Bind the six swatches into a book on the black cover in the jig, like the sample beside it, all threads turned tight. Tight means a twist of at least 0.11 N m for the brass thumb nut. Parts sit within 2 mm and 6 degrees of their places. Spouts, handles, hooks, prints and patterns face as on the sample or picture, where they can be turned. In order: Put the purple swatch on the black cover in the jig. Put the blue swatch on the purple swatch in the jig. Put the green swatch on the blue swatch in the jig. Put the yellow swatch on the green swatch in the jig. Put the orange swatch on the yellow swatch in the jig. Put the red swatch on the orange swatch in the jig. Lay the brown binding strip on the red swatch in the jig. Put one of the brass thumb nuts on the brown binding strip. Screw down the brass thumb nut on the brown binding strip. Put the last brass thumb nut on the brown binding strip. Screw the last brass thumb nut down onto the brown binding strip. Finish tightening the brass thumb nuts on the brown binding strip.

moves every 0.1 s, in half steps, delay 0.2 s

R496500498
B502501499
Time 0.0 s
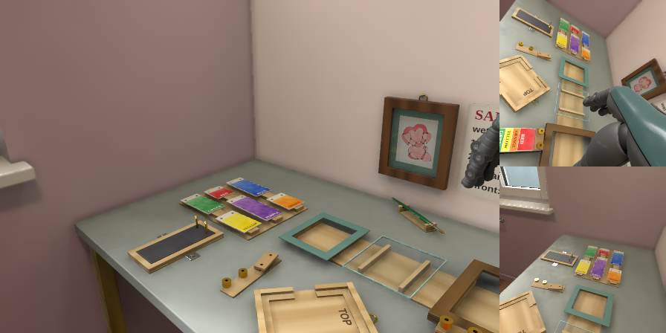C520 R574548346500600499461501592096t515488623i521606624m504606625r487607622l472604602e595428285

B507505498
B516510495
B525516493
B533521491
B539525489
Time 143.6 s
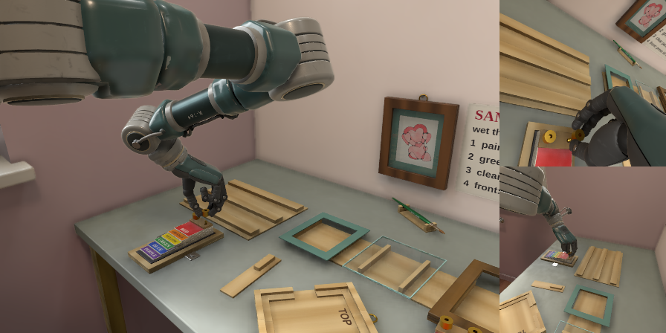C520 R473594437500600500593500536010t516533624i524559626m507558626r490541562l479540556e515513392

hold
R495504497
R491508496
R493510496
R499506497
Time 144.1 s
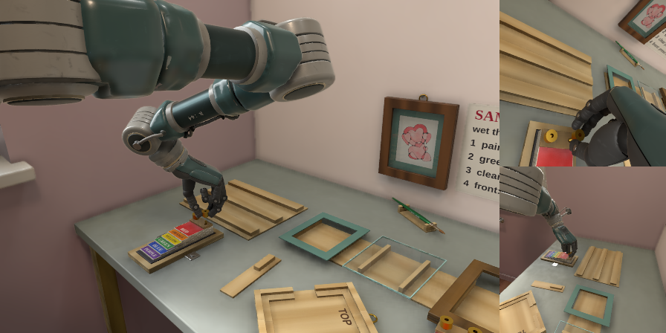C520 R473595437500600500593500537010t516533624i524559626m507558626r490541562l479540556e515513392

R502504496
R502504496
R500506496
R499506497
R496504498
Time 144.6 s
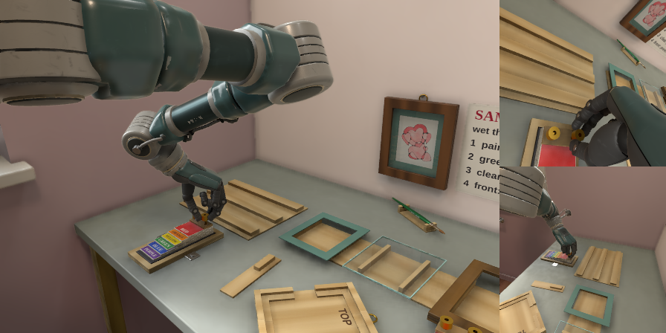C520 R473596437500600500593500537010t516533624i524559626m507558626r490541562l479540556e515514392

R496504498
hold
R498500499
R498498499
hold
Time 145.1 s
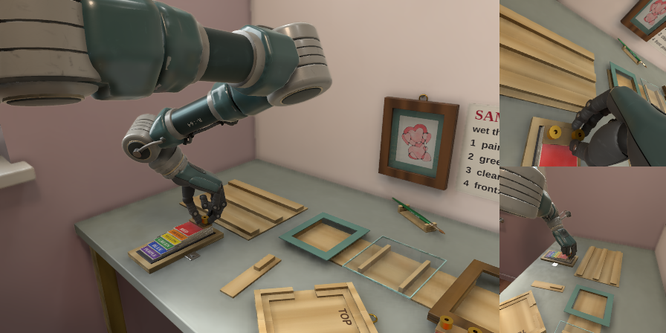C520 R472598437500600500593500537010t516533624i524559626m507558626r490541562l479540556e514514392

hold
hold
R499498497500542500500t500505499
R500498500500584500500e463516531
R497498501498608499500i499498499m499497498r500500499l500500499
R500498500498610499500t500506498i499497499m499496498
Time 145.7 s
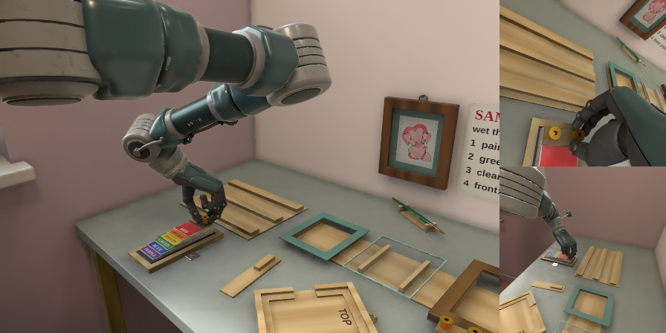C520 R473598437500600500596500529010t516533624i524559626m507558626r490541562l479540556e513515393

R501498498497610501500r500500498l500501498
R502498496497608501500t500507498r500501498e480502515
R501496498500608500500r500501498l500501498
R500496500500608500500
R500498496497608501500
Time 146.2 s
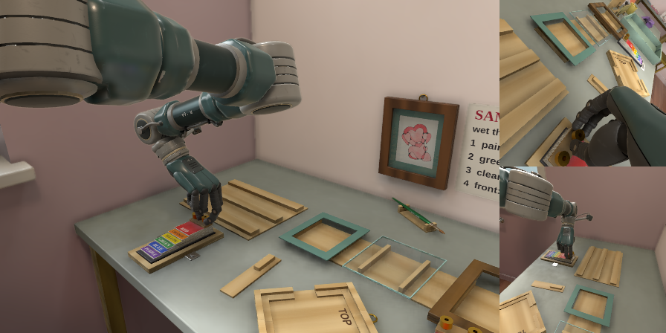C520 R473598437500600500579500439010t515533624i524559625m506558625r490541560l478541554e505519399

R502498496497608501500
R502498496500608500500
R502496496500608500500
R502496496500608500500
R500496496500608500500
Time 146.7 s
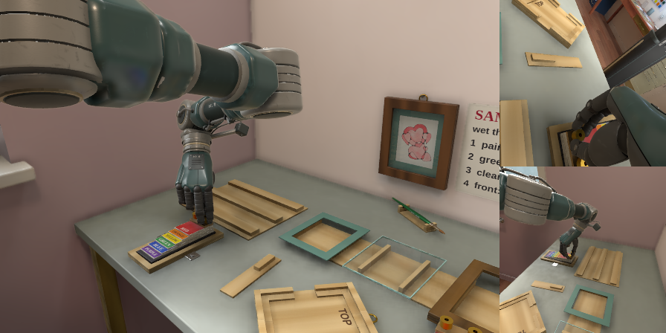C520 R473598437500600500496500400010t515534624i524559625m506558625r490542559l478541553e507522397

R499498497500608500500
R499496497499608502500
R500498496499608502500
R500498496500608500500
R500498496500608500500
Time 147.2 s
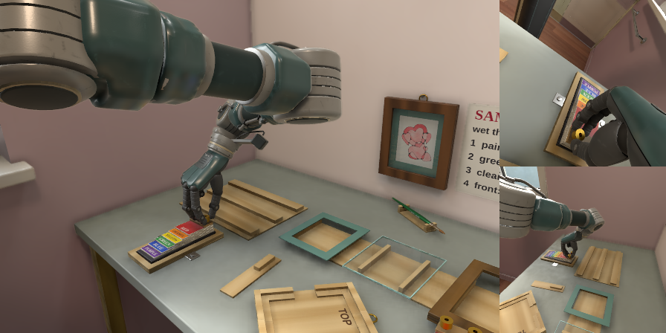C520 R473598437500600499417500445009t515534624i524559625m506558625r490542559l478541553e520521384

R497498496502602501500
R497498496502566501500
hold
R496498498503504499500
hold
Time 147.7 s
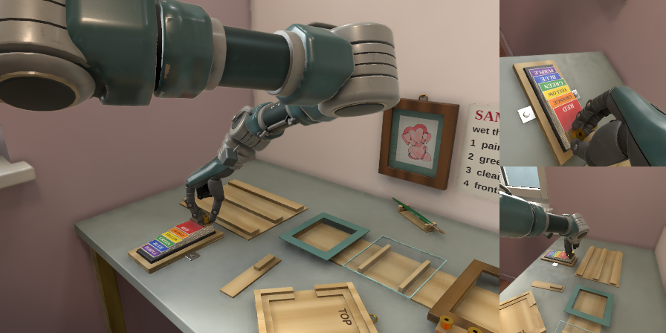C520 R473598436500600499403500526009t515534624i524559625m506558625r490542559l478541553e531514368

hold
hold
hold
Rt501504499
R499498497t500501500i500499500m500499500
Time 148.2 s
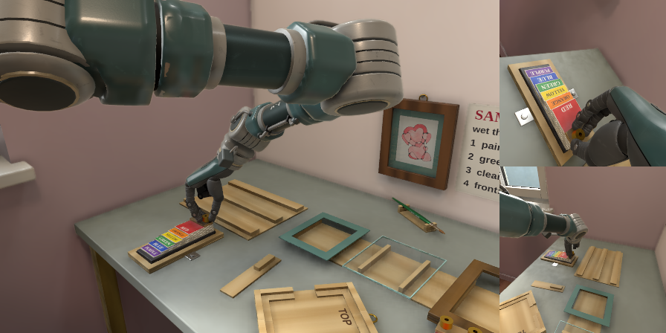C520 R473598436500600500404500528009t515534624i524559625m506558625r490542559l478541553e531514368

Rt500499500i500501500m500501500
Rt500499500i500501500m500501500
Rt500498500i500502500m500502500
Rt500497500i500502500m500502500
Rt500496500i500504500m500504500
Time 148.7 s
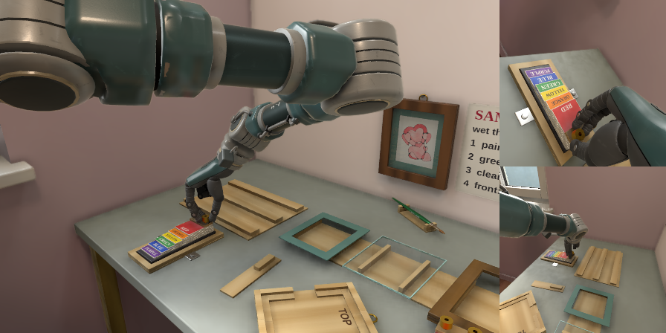C520 R473598436500600501404500528012t515533624i524560626m506560626r490542559l478541553e531513368

Rt500498500m500504500r500500502l500500502
Rt500499500r500500503l500499504
Rr500501503l500499503
Rr500500502
Rr500500502l500500502
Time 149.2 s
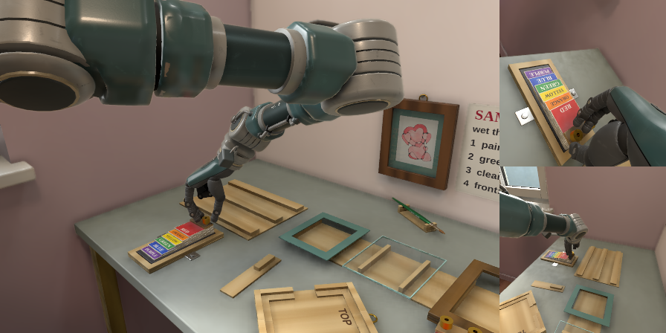C520 R473598436500600501404500528020t515529624i524565626m506564626r490542560l478541555e531513368

R497496496500492500500r500500502
R499496497500456500500r500500502
R499494497501416498500l501500501
R498494499501392498500r500499501e454530571
R498494499500386500500
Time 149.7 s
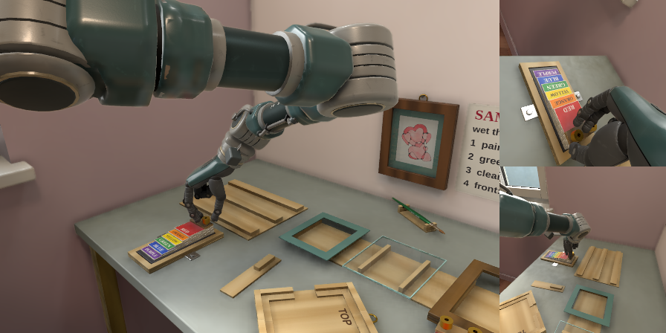C520 R473597436500600500400500509020t515529624i524565626m506565626r490542564l478540558e530515369

R498496499500386500500r500499501l500499501
R499498497501386498500
R499498497501384498500r500499501
R498498499501384498500
R498500499501386498500l501500500
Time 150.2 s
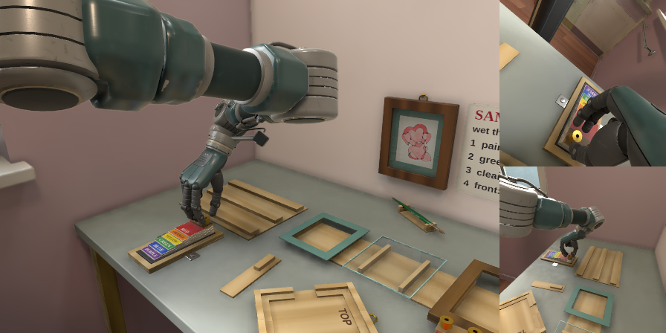C520 R474597436499600500437500422020t515529624i524565626m506565626r490541565l478539559e518521387

R498500499502386496500
R499500497502386496500e468486529
R496498498503386499500
R498498499503386499500
R496500498501386498500
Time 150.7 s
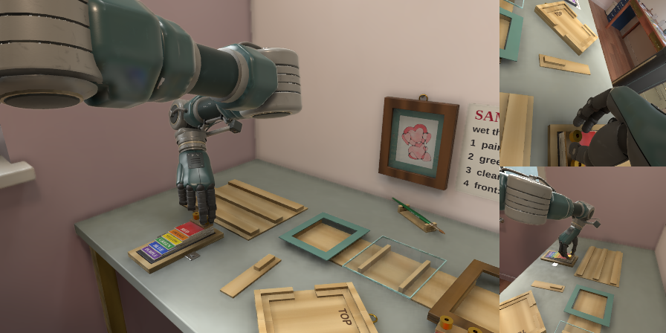C520 R474597437500600500531500405020t515529624i524565626m506565626r490540566l479539559e506521398

R496500498501386498500
R496500498501386498500
R497498496503386499500
R497498496503388499500
R497498496503388499500
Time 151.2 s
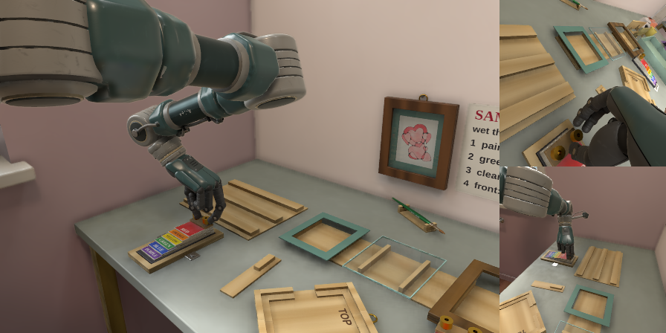C520 R473597437500600500597500476020t515529624i524565626m506565626r490540566l479539559e507517398

R499500497501388498500e552470457
R499500497500388500500
R499498497502386501500
R500498496502386501500
R500498496502386501500
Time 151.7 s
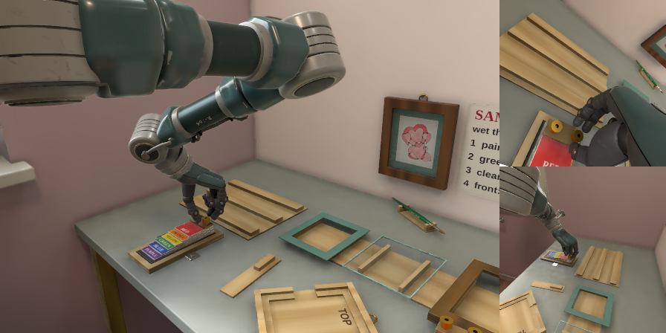C520 R472597437500600499574500567020t515529624i524565626m506565626r490540566l479539559e518511389

R502498496502388501500
R501496498504394502500t500503500i500496500m500496500
R502498501504432502500t500505500i500494500m500494500
R502502501502472501500t500505500
Rt500503499i499498499m500498499
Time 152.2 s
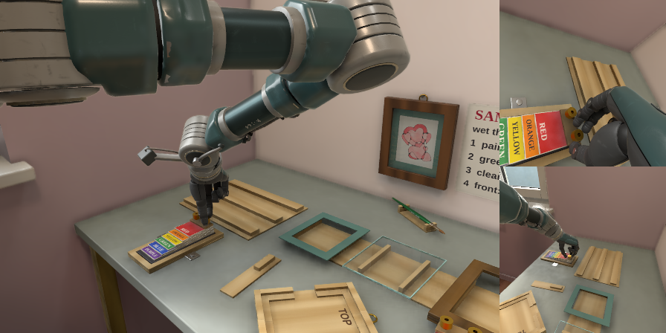C520 R472596436501600500487500599017t515531624i524563626m506563626r490540566l479539559e532506369

R500502500t501503499i499499499m500498498r500500498l500500498e501492503
Rm500499499r500500497
R498500499500508500500t500504499i500498500m500497499r500500497l500500497
R499502497500544500500r500500497
R496504498500586500500r500501498l500501498e477526542
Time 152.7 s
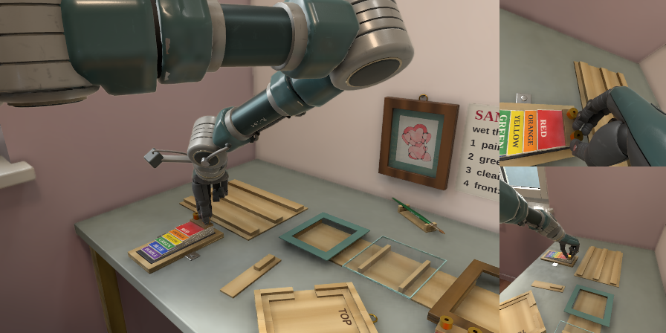C520 R473597436500600500482500598011t515534624i523559625m506560625r490540564l479539558e532504368

R496504500500610500500i500498499r500501498
R496502500498614499500t501504499l500501499e448528579
R498502499498616499500t502505499r500501498l500500499
R498502499498616499500e435520579
R498502499498616499500l501500499
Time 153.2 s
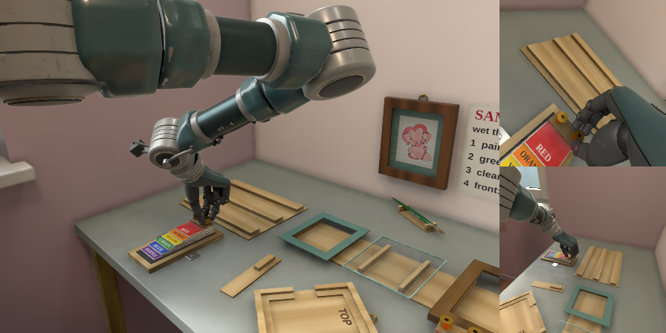C520 R472597437499600500556500583009t514534624i524558625m506559625r490541561l478540555e525510380

R498500499498614499500i499498500
R498500499498616499500
R499500497498616499500
R499500497497616501500
R499500497497614501500e471516519
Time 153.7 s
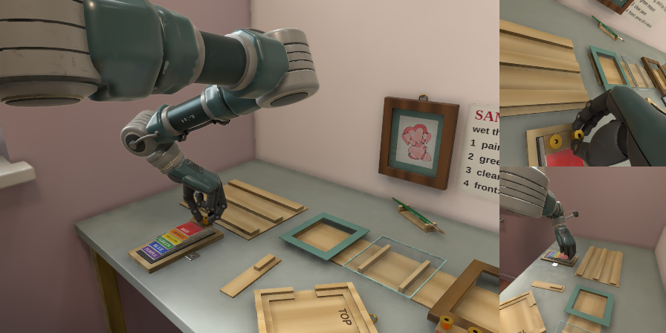C520 R473597437500600501600500497009t514535624i523558625m506559625r490542559l479540554e511516395

R499500497497614501500
R501500498497616501500
R500500496499616502500
R500500496499614502500
R502498496499614502500
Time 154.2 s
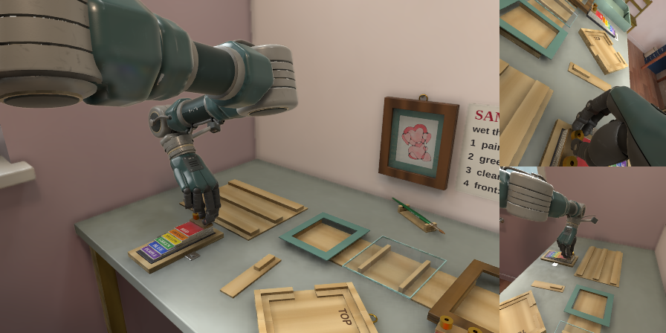C520 R473597437500600500551500414009t514535624i523558625m506559625r490542559l479540554e504521399

R501498498497614501500
R501498498497614501500t503505499
R499498497500614500500
R500498496500614500500e559486442
R500498496500614500500
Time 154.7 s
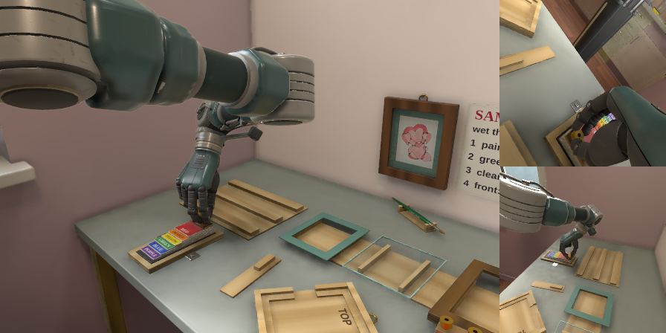C520 R474598437500600499456500410009t515535624i523558625m506559625r490542559l479540554e511523393

R499498497499614502500
R499498497500614500500t502504499i499496499
R499498497502614501500
R497498496502606501500
R497498496502568501500
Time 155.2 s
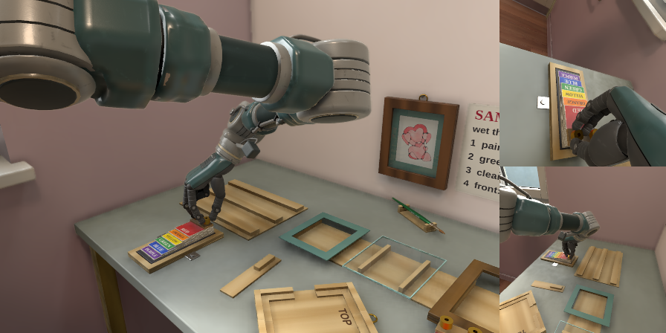C520 R474598436501600499401501488009t515535624i523558626m506559625r490542559l479540554e526519376

R497498496502528501500
Rt501503499i500497499m500498500
hold
hold
Rt500502500i499499500m500499500
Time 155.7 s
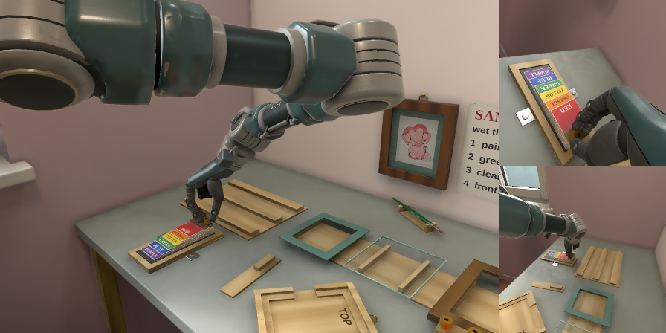C520 R473598436500600500404500529009t516534624i524558626m506559626r490542559l479540554e531514367

Rt500501500i499500500m500500499
Rt500499500i500501500m500501499
Rt500498500i500502500m500502500
Rt500498500i500503500m500503500
Rt500497500i500503500m500503500
Ri500504500m500504500
Rt500498500m500502500r500499503l500500502
R498498499r500499505l500498503
Rt500499500
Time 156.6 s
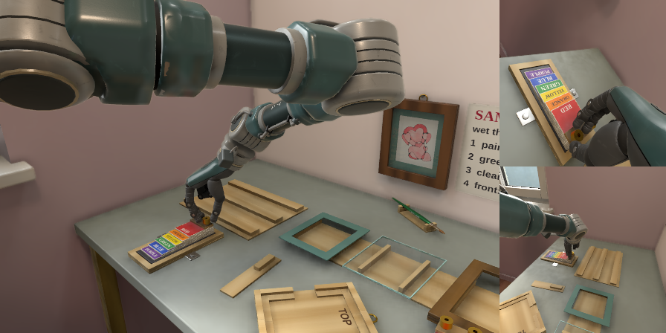C520 R473598436500600500404500529017t515531624i524563626m506564625r490542559l479540554e532513367

Rr500499503l500499502
Rr500500502l500500502
R499496497500476500500
R497494496501434498500
R496494498501400498500l500501501
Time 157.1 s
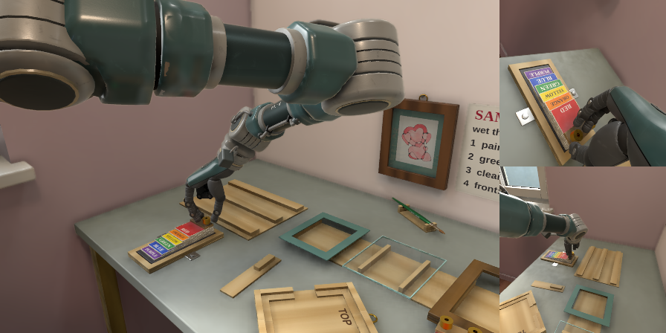C520 R473598436500600500404500529020t515530624i524564626m506565626r490540565l479538558e531513367

R497496501500388500500
R498496499500386500500e442528578
R499498497500386500500
R499498497501384498500
R499500497501384498500
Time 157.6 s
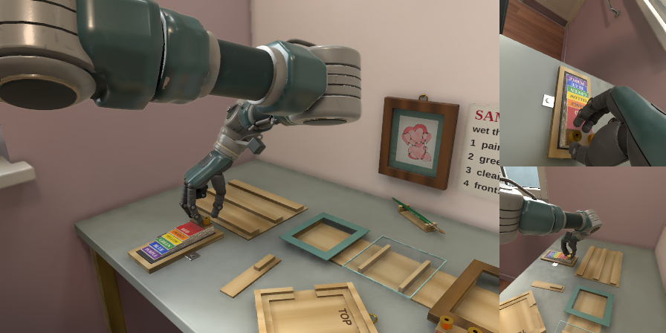C520 R473597436500600500412500453020t515529624i524565626m506565626r490541566l478539559e522521381

R498500499501386498500
R498500499501386498500
R498500499502384496500
R497500496504384497500e474486525
R496498498503386499500e482470523
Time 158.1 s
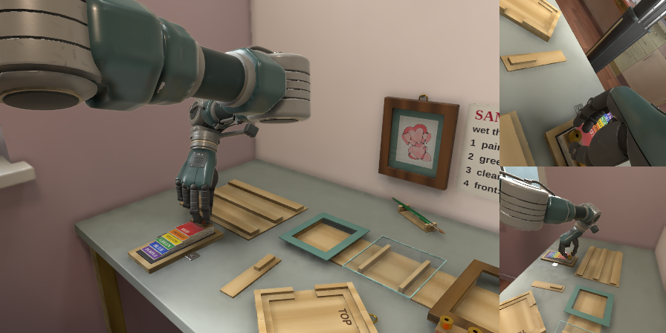C520 R474597437499600500491500400020t515529624i524565626m506565626r490541566l478539559e508523395

R498498499501386498500
R498500499501386498500e497472510
R497500496501386498500
R497498496503388499500
R497498496503388499500
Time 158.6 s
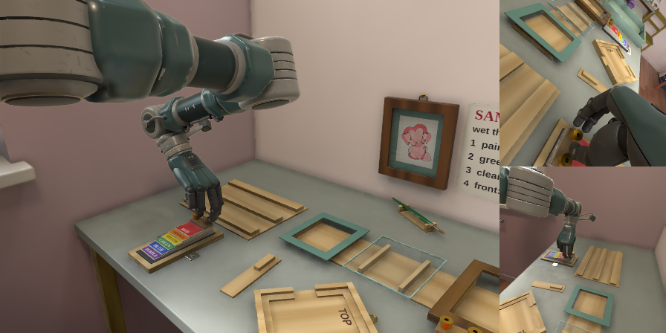C520 R473597437500600500580500439020t515529624i524565626m506565626r490541566l478539559e505517400

R497500496501386498500
R499500497501386498500
R497500496502388501500
R499498497502388501500
R500498496502386501500
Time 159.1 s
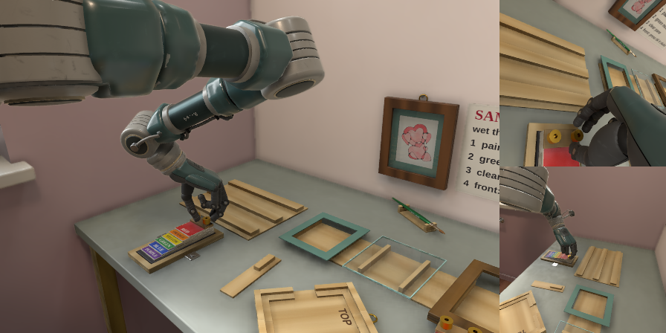C520 R473597437500600500594500534020t515529624i524565626m506565626r490541566l478539559e513512394

R502498496503386499500
R501498498502386501500
R501498498502388501500
R503498499504412502500t500505500i500494500m500494500
R500500500504454502500
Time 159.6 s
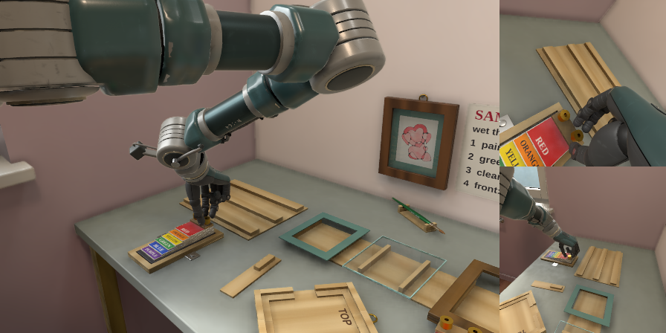C520 R472597436501600499523501597020t515529624i524565626m506565626r490541566l478539559e528506375

R500502500
R498502499499498502500t500502499i500497499m500498499
Rt501504499r500500498l501500498
Rt501506499i500497499m500497499r500500497
R498502499500524500500l501500497
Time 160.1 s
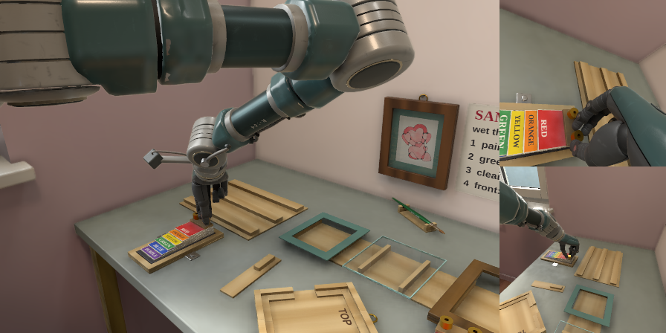C520 R472597436500600500482500598011t515533624i524559626m506560626r490541566l478539559e532505368

R498502499500564500500t500504499r500500497
R498504499498596499500m500498499l500500498
R497504501498612499500r499501498l500501498e453522577
R497502501498616499500t501505498m500497499
R498502499499616497500t501506498r500501498
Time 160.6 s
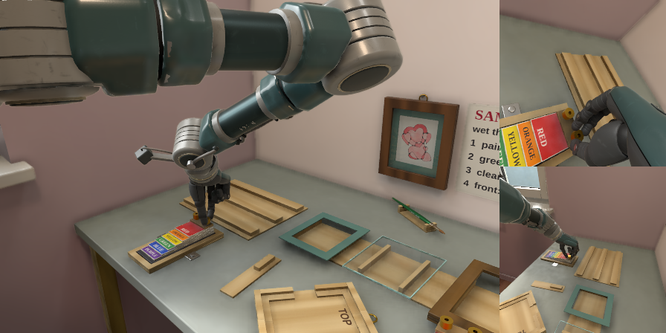C520 R472597436499600500518500598010t515534624i524558625m506559625r491541562l479540556e529507374

R498502499499616497500l500500499
R499502497498616499500t501506499
R499500497498616499500e441526552
R499500497498616499500
R499502497498614499500
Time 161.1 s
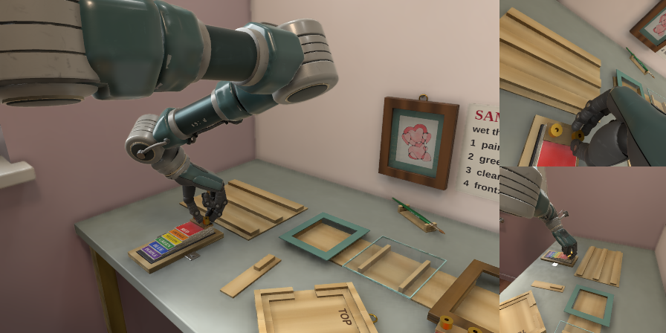C520 R473597437499600501593500538010t515534624i524557625m506559625r490542559l479540554e515514392

R499502497497614501500
R499500497497616501500e475516515
R499500497497616501500
R499500497497616501500
R500500496497616501500
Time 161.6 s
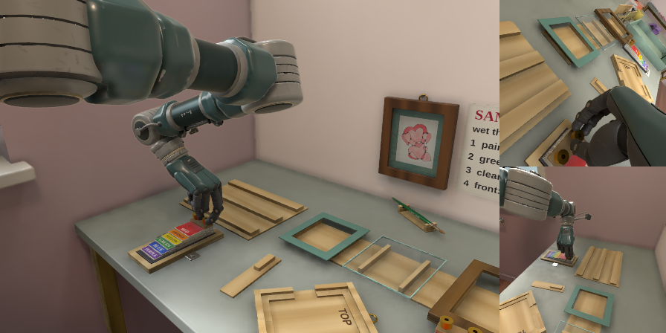C520 R473598437500600501582500443010t515534624i524558625m506559625r490542559l479540554e505519399

R500500496499616502500e516508486
R500500496500616500500
R499498497500616500500
R499498497497616501500
R499498497499614502500
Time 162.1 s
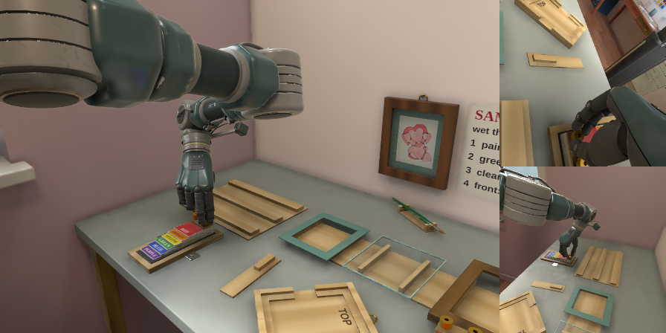C520 R474598437500600501497501400010t515534624i524558625m506559625r490542559l479540554e508522396

R500498496499614502500
R500498496499616502500
R499498497499616502500
R499498497499614502500
R499498497500614500500
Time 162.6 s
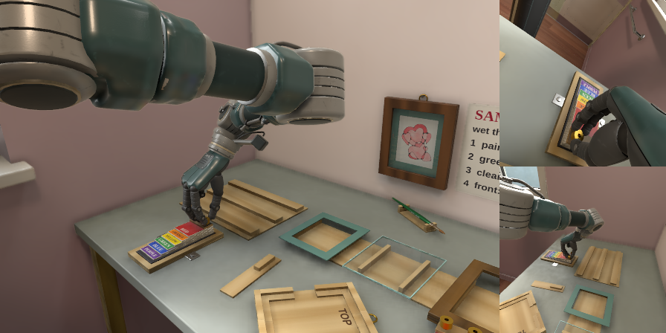C520 R474598436501600500414500448010t515534624i524558625m506560626r490542559l479540554e521521382

R498498499502594501500
R498498499501554503500
hold
Rt501504499
hold
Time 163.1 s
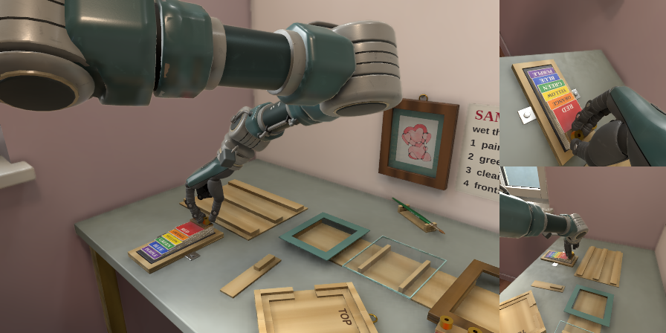C520 R473598436500600500404500528010t515534624i524558625m506560626r490542559l479540554e531514368

Rr499500501
Rt500503499m500498499r500500501
Rt500501500i500499500m500499500r500500501
R499498497501500498500t500499500i500501500m500501500r500500499
Rt500499500i500501500r500500499
Rt500498500i500502500m500502500
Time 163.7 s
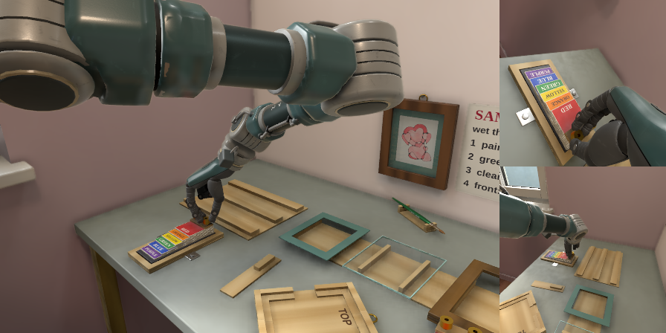C520 R473598436499600500404500528010t516534624i524558626m506560626r490542560l479540554e531514367

Rt500497500i500502500m500502500
Rt500496500i500504500m500504500
Rt500498500i500504500
Rt500499500r500500501l500500501
Rr500499503l500500502
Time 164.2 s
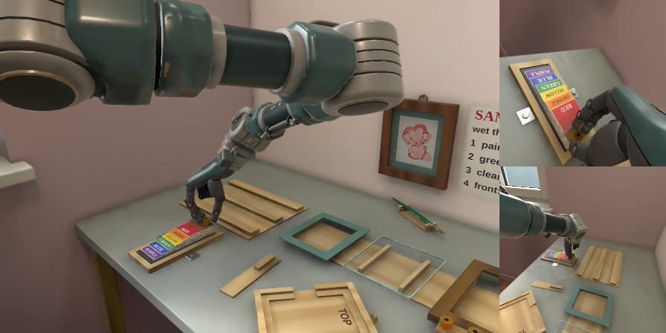C520 R473598436500600500404500529017t516530624i525562626m506563626r490542559l479540554e531514367

Ri499500500r500499505
R496498498l500500502
R496498498500496500500
R496496498500460500500t499500500r500500502l500500502
R499494497503418499500e470522552
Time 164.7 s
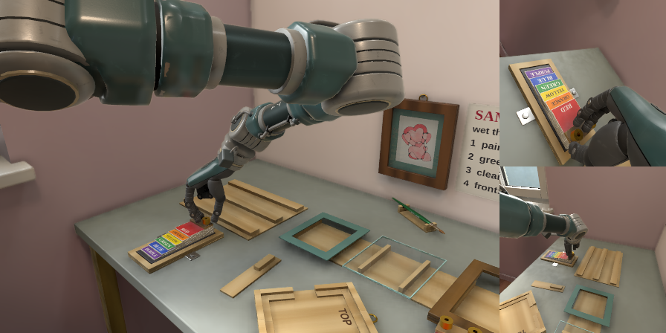C520 R473598436500600500404500529020t516529624i524564626m506565626r490540564l478540556e531514367

R498494499502392501500
R498496499500386500500l500500501
R496498498501386498500l501499502
R499498497501386498500
R499498497501384498500
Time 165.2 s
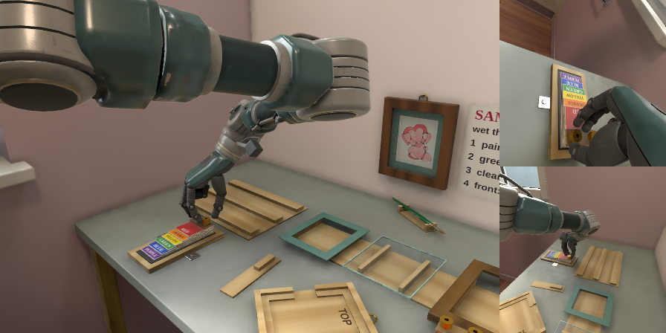C520 R474597436500600500407500464020t515529624i524564626m506565626r490540566l478540558e524519379

R498500499501384498500
R498500499501386498500
R499500497501386498500
R499500497502384496500
R496498498502384496500e474484525
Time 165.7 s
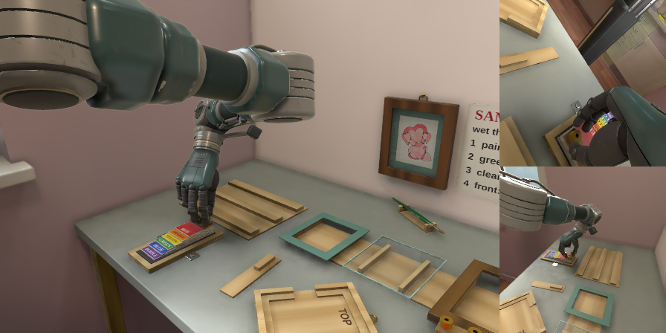C520 R474597437499600500480500402020t515529624i524564626m506565626r490540566l479539560e510522394

R496500498501386498500
R496498498501386498500
R499500497503386499500
R498498499503388499500
R497500496501388498500
